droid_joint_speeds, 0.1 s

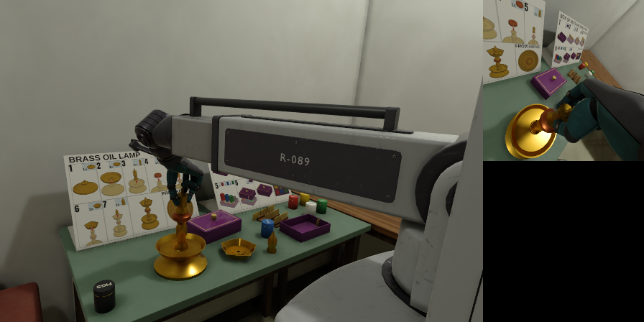R joints -22 89 99 -36 -84 85, 654 133 201, 0 1 -100, 50 -87 -1, 20, tips 14 29 122, 24 65 123, 6 65 123, -8 28 64, -17 31 56. Torso joints 694. Base. Camera -84 381 493, 84 -49 -22, -49 -87 6

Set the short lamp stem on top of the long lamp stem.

[0.03, -0.01, 0.205, 0.20, -1.06, 1.50, 0.94, 0.000, 0.000, 0.000, 0.000, 0.000, 0.000, 0.000, 0.000, 0.000, 0.000, 0.000, 0.000, 0.000, 0.000, 0.000, 0.000, 0.000, 0.000, 0.00]
